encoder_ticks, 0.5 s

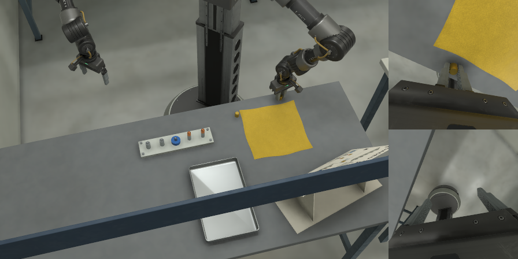R joints 74 36 -100 92 -71 -13 145, 504 -274 172, 0 0 -100, 0 -100 0, 110. L joints 24 70 -117 111 2 -40 -22, 87 434 16, 0 0 -100, 86 -50 0, 19. Torso joints 946. Base. Camera 1358 783 1690, -46 -30 -84, -51 86 -3
2893,2455,909,3091,1243,1897,3695,110,2322,2840,712,3315,2074,1595,1793,19,946,0,0,2048

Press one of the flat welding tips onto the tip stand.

2893,2454,908,3087,1243,1898,3693,110,2415,2949,759,3520,1887,1505,1874,0,946,0,0,2048
